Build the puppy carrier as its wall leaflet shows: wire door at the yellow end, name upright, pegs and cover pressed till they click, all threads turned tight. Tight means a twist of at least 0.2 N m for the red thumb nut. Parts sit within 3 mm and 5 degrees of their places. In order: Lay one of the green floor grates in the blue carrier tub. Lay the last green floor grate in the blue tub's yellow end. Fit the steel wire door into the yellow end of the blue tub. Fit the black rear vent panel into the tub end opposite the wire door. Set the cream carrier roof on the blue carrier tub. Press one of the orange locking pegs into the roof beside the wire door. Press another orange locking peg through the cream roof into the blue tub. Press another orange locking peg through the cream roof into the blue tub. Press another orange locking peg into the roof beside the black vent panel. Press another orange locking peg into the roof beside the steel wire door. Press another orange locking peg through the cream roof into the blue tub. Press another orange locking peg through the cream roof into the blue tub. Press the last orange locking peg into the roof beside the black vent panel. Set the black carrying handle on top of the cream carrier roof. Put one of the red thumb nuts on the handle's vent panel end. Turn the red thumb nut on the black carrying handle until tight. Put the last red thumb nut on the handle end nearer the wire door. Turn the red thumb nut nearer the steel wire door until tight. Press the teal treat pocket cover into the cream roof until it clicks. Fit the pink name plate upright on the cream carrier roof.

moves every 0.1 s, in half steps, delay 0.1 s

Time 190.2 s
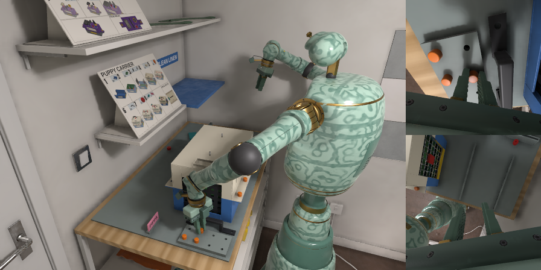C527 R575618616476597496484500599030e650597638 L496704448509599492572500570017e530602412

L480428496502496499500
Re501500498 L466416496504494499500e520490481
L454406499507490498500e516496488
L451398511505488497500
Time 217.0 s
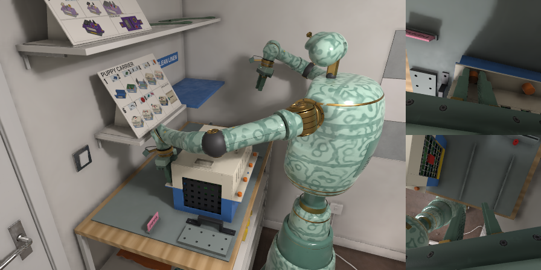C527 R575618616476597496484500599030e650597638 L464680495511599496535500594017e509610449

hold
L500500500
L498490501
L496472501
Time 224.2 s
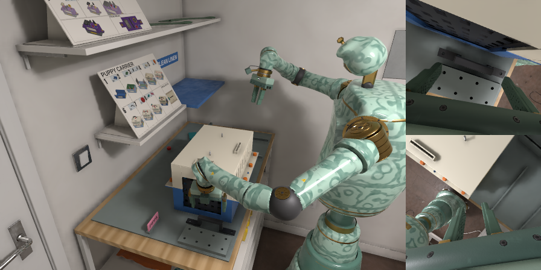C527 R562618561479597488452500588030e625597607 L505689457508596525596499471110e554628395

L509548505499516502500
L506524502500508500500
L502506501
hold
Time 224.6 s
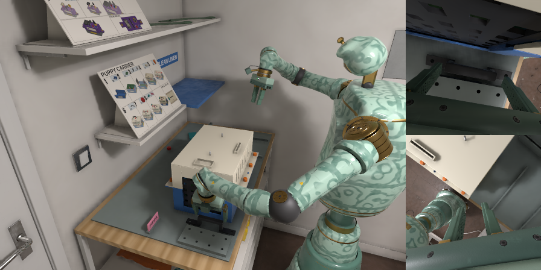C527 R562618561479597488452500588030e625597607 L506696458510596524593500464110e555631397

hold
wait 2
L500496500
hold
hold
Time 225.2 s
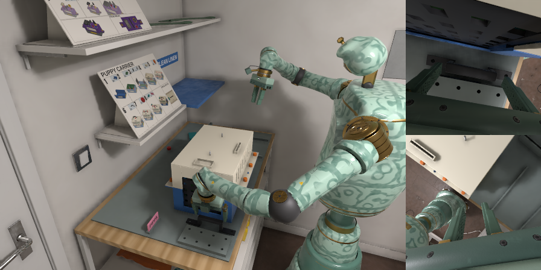C527 R562618561479597488452500588030e625597607 L506696458510596524593500464110e555631397

hold
L498512499
L498526499
L498538499499500502500
L500540500
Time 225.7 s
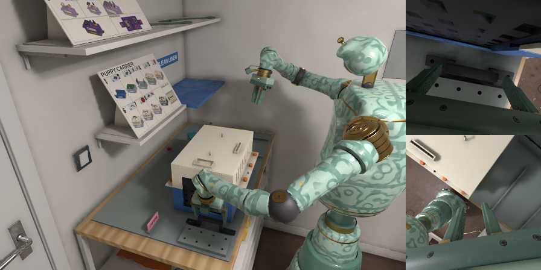C527 R562618561479597488452500588030e625597607 L506700458510596524593500464110e555633399

L502534501
L500522500
L500512500
L502506501
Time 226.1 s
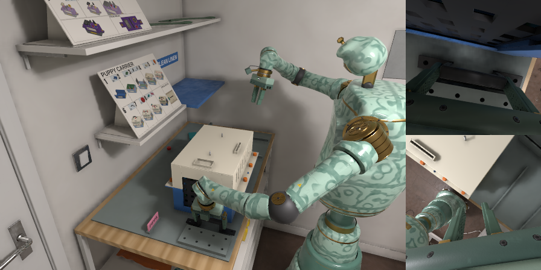C527 R562618561479597488452500588030e625597607 L505706458509597524593501464110e556636401

hold
hold
L501500498500500500460
L501500498500500500460
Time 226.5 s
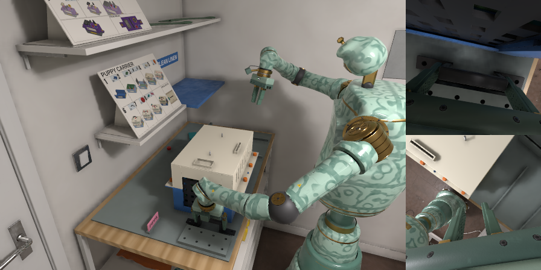C527 R562618561479597488452500588030e625597607 L505707458509597524593501464110e556636401

L500500500500500500460
L500500500500500500490
L500500500500500500490
L500500500500500500490
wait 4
L502480501
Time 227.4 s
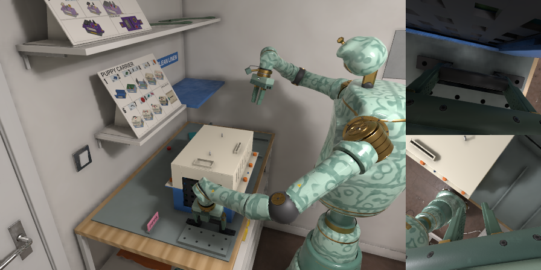C527 R562618561479597488452500588030e625597607 L505707458509597524593501464104e556636401

L500456500499500498500
L497430497499498496500
L493410494499496496500
L490392491500492494500
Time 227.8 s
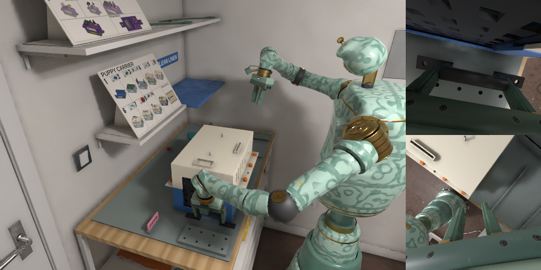C527 R562618561479597488452500588030e625597607 L505693457510597524594499465104e554630397

L489380488500490492500
L488374490498490491500
L488372490498486491500
L489372495496474491500
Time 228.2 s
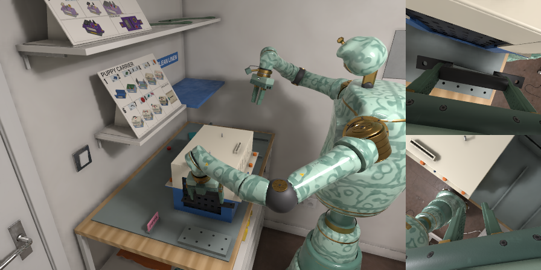C527 R562618561479597488452500588030e625597607 L502666455514596524596493474104e550618395

L490372499496462493500
L493384517495454494500
L500398537495448496500
L509430563494444500500
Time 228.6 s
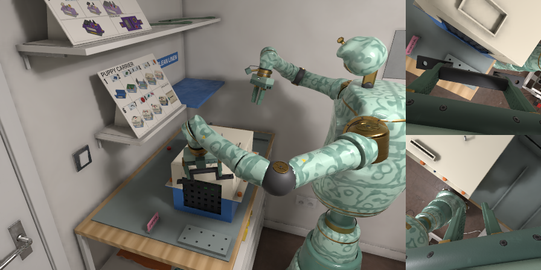C527 R562618561479597488452500588030e625597607 L501641458510596524599488507104e547604397

L515456584494438507500
L520476602495440509500
L525486616497440510500
L527492622497440510500
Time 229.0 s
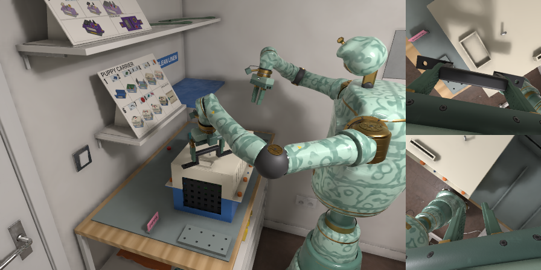C527 R562618561479597488452500588030e625597607 L505635479494598521586494551104e544597407

L527496620499442510500
L528502619500444508500
L529506615500448506500
L527512602500454506500
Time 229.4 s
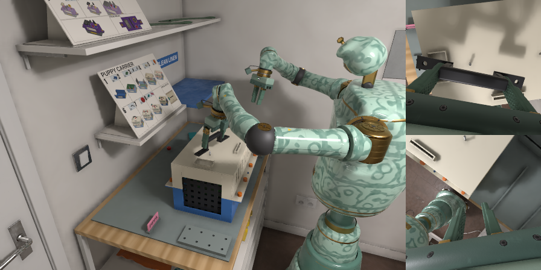C527 R562618561479597488452500588030e625597607 L511636505481597513557500582104e542591429

L523518586503460505500
L517518563503470503500
L511514541502480501500
L505508518
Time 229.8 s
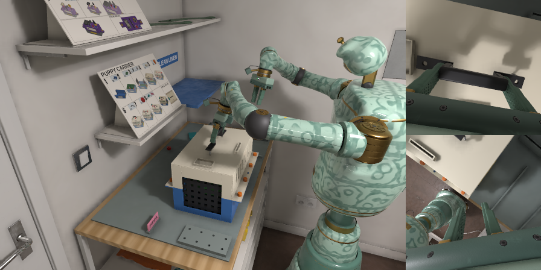C527 R562618561479597488452500588030e625597607 L515639520476597509537500593104e544590444

hold
hold
L501498498
hold
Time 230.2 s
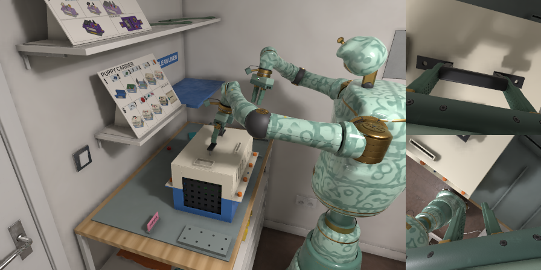C527 R562618561479597488452500588030e625597607 L515640521476597509536500593104e544591445

L498504499500498500500
L497508497
L497508497
L499506498
L502512499
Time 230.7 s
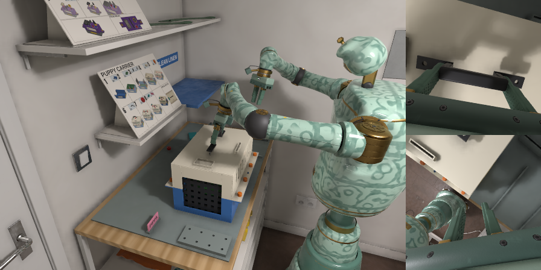C527 R562618561479597488452500588030e625597607 L514641520476597509535500594104e544592445

L502516499
L500512500
hold
hold
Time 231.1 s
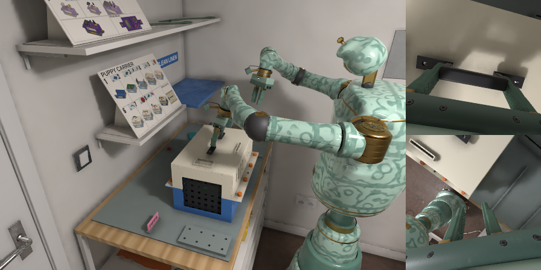C527 R562618561479597488452500588030e625597607 L514644520476597509535500594104e544593445

hold
L502500501498500493500
L502504501495500488500
L502508501496502491500
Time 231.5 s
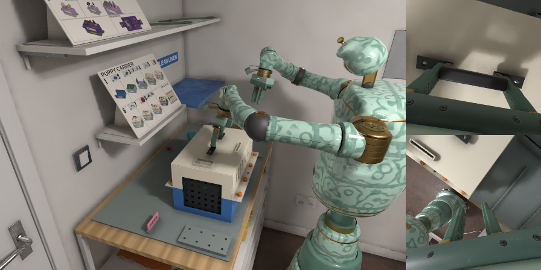C527 R562618561479597488452500588030e625597607 L514645521481598507535500594104e544593447

L500510500
L501510498500500500500
L502510499
hold
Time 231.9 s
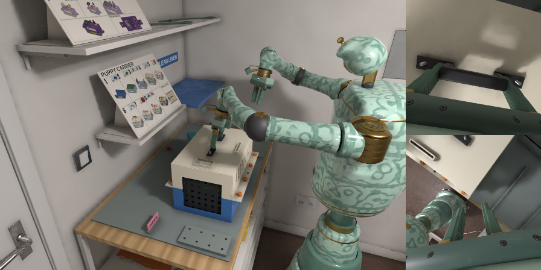C527 R562618561479597488452500588030e625597607 L514647521482598507535500594104e544595447

hold
hold
L500500500498500499510
hold
hold
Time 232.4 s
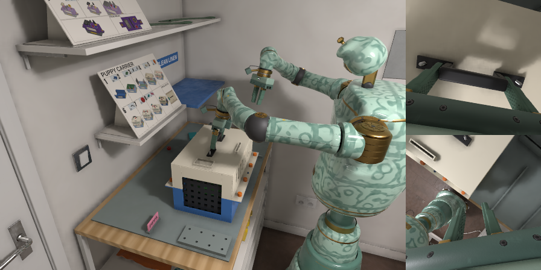C527 R562618561479597488452500588030e625597607 L514647521482598507536500593110e544595447

hold
L501494498
L501476498
L501456498
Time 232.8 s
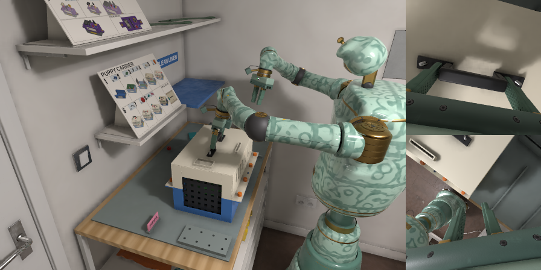C527 R562618561479597488452500588030e625597607 L514645521482598506536500593110e544594447

L504440495500502500500
L507432483501506498460
L513450448497518497460
L520476410495528496460
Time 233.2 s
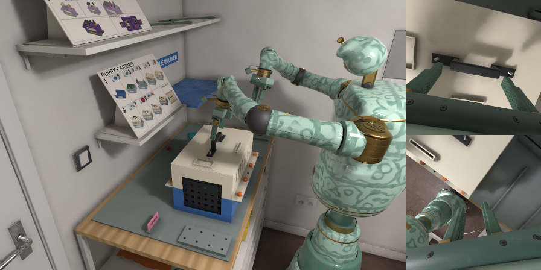C527 R562618561479597488452500588030e625597607 L516633516483598507542501591078e544587442

L524492390493534494460
L527502387492536491462
L527506385492538491500
L527508387492538491500
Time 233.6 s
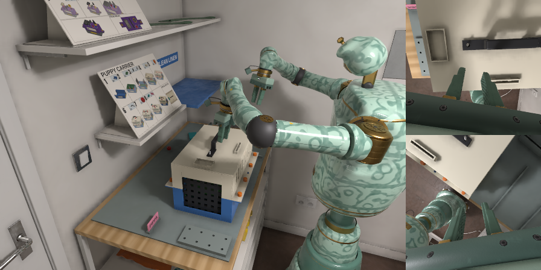C527 R562618561479597488452500588030e625597607 L521632492489599506564502577031e542588418

L525510384492538493500
L525510384492538493500
L527510387492538491500
L526510389492536491500
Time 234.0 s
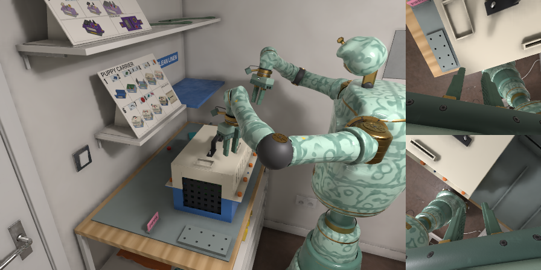C527 R562618561479597488452500588030e625597607 L526634467495600504583502555031e548591396

L524508397493534494500
L521506408493530494500
L516506430493522494500
L510504453495514496500
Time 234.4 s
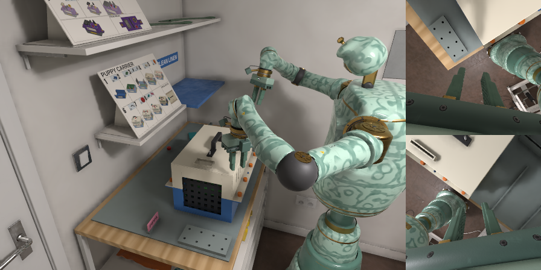C527 R562618561479597488452500588030e625597607 L530635447499600500593501536031e556593381

L504502478
L502502494498502499500
hold
hold
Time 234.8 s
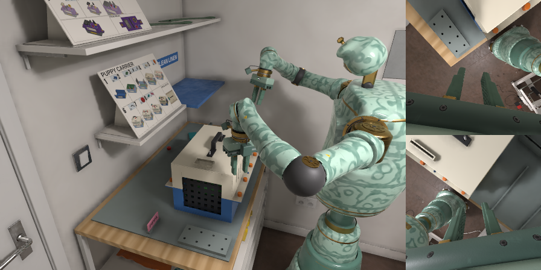C527 R562618561479597488452500588030e625597607 L531636445500600499594501533031e557594379

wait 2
R506494508506490500500
R513486518515478498500
R520478531525466499500
R524472538532456499500
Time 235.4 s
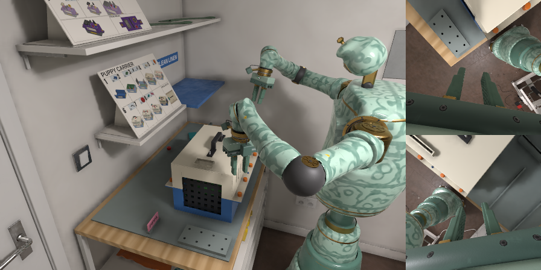C527 R564616564480598494442494581030e627591608 L530636445500600499594501533031e557594379

R527470543534450497500
R526468545535448496500
R526468545535450496500
R525466543536450498500
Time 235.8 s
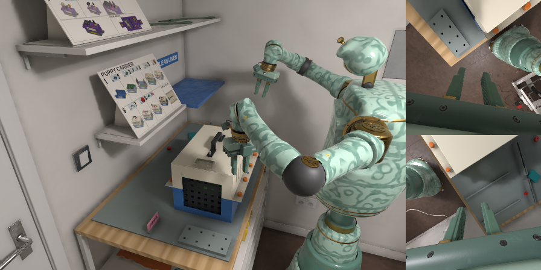C527 R569609573482598511417478551030e634580609 L531636445500600499594501533031e557594379

R525466543536450498500
R525468543536450498500
R524468545536450498500
R523466544536450498503
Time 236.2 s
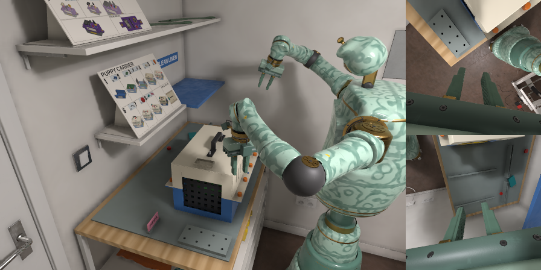C527 R575602583475592529405471509030e644573610 L531636445500600499594501533031e557594379

R521466542535450496500
R521464542535450496500
R522466540534450497500
R522466540536450498500
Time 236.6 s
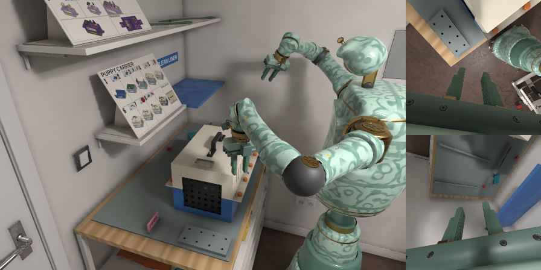C527 R579595592464584540409477465033e656572612 L531636445500600499594501533031e557594379

R520468537534454497500
R518472532530458498500
R512480522521470498500
R508486515513480498500
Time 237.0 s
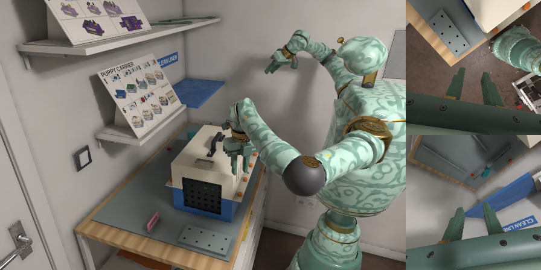C527 R583589600451575544426490434033e666576613 L531636445500600499594501533031e557594379

R504492507506490500500
hold
hold
B500499501
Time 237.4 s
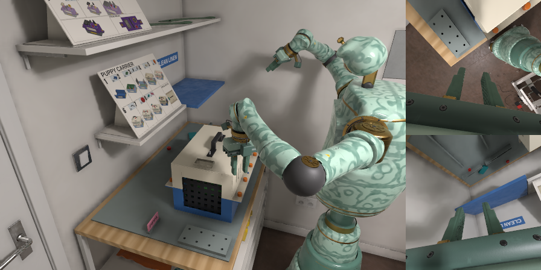C527 R584587601448573544430494429033e667577614 L531636445500600499594501533031e557594379

B502495509
B506487523
B511478539
B515471553
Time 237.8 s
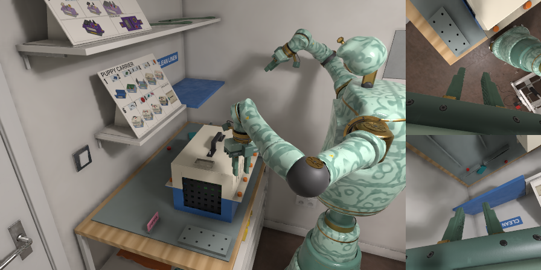C527 R578587601446573542434494425033e658577620 L532636443500600499593501537031e563594379

B518466562
B519463567
B519463567
B518464565
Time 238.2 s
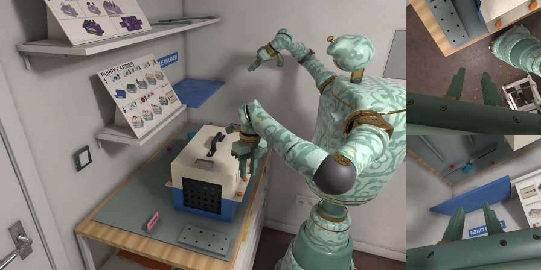C527 R553587603439573531449494414033e627577637 L539636439500600499584501554031e582594381

B516469555
B512475544
B508484529
B504493513
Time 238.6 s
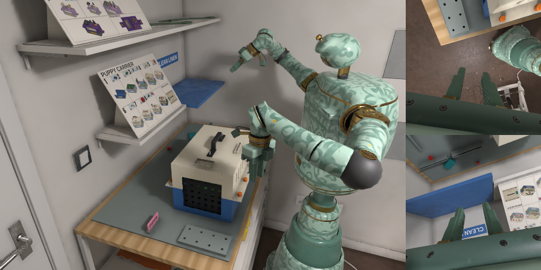C527 R533588601435573521463494407033e604577644 L544636436500600499575501567031e595594385

hold
hold
hold
hold
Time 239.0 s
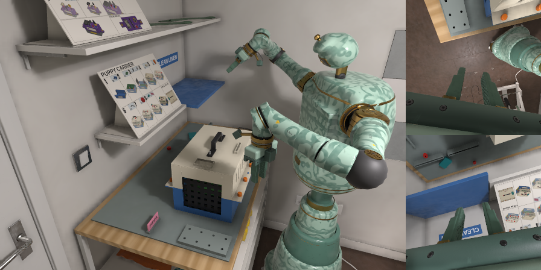C527 R532587600435573520464494407033e604577644 L545636435500600499574501567031e595594385

hold
hold
hold
R502502501 L500502500
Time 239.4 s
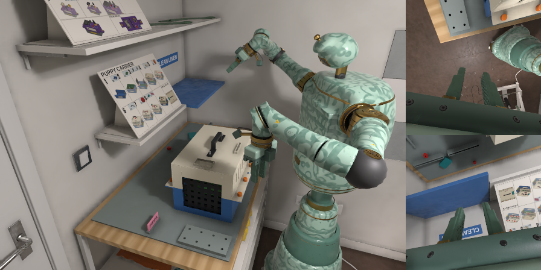C527 R532587600435573520464494407033e604577644 L545636435500600499574501567031e595594385

R500510500e494516500 L500510500e500508500
R498522499e488532499 L500522500e499518498
R498534499e487544500 L500532500e499530498
R500542500e489550501 L500542500e497538497
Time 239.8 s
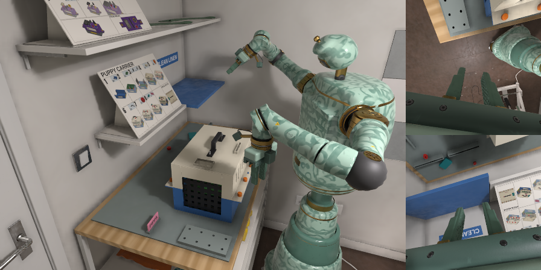C527 R532591600435573520464494407033e602583645 L545640435500600499574501567031e595598385

R500550500e491554504 L500550500e497544497
R500544500e491548502 L500544500e497540497
R500538500e492544500 L500538500e497536497
R500542500e491548502 L500540500e497540497
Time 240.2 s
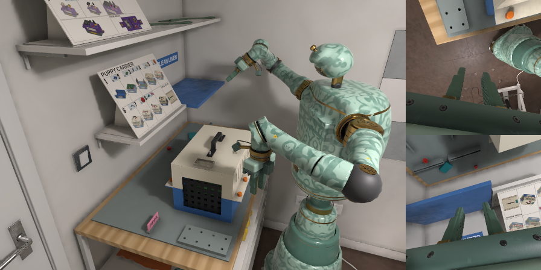C527 R531601600435573520464494407033e600593645 L544650435500600499574501567031e594606384

R500538500e491542502 L502538501e495536496
R500534500e494536500 L502534501e497534497
R502534501501500498500e492538500 L500534500e495536496
R502540501e489546501 L500540500501500498500e495542496
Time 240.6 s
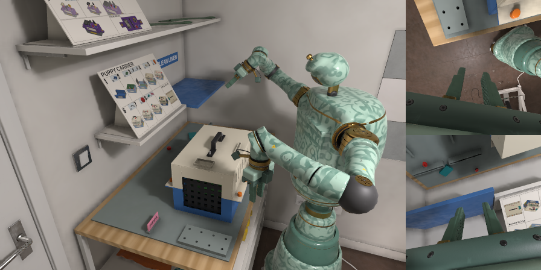C527 R531609600435573520464494407033e598603645 L544658435500600499574501568031e593615384

R500536500e491544502 L500536500e495538496
R500540500e491546502 L500538500e495540496
R500544500e491550502 L502544501e495544494
R500544500e491550502 L500544500e497546495
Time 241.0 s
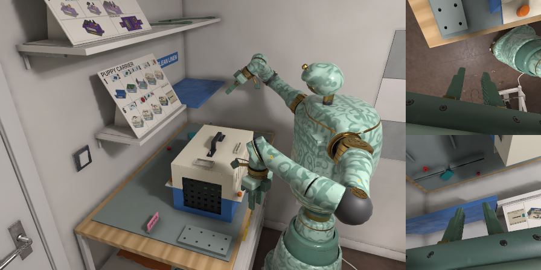C527 R531618600435574520464494407033e596613645 L544667435501600499574500567031e592624383

R502542501e489550501 L500542500e495546494
R502542501e489550501 L502542501e495546494
R502542501e489550501 L502542501e495546494
R502536501e487548500 L502536499e495544494
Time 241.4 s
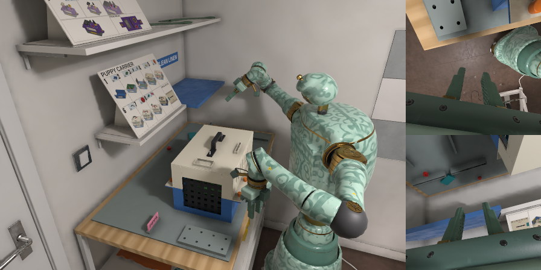C527 R531628600435574520464494407033e594624646 L544677435501600499574500567031e591634382

R502524501499500502500e487538500 L502524499499500502500e495536496
R504512499e492524500 L502512501e499520498
hold
hold
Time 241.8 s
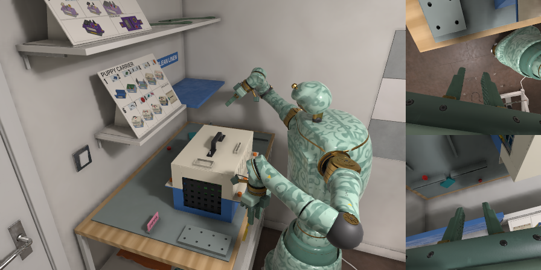C527 R532633600435573520464494407033e592630646 L544681435500600499574501567031e591639381

hold
hold
hold
hold
